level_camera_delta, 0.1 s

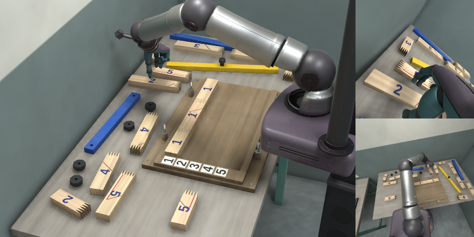R -107 1065 1781, 0 100 -2, 38 2 93, 60, tips 15 9 125, 24 84 125, 7 84 125, -10 40 66, -21 39 59. Base. Camera 1148, -1 59 81, 100 2 0

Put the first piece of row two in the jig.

R495539520502491500500t500500500i500500500m500500500r500500500l500500500
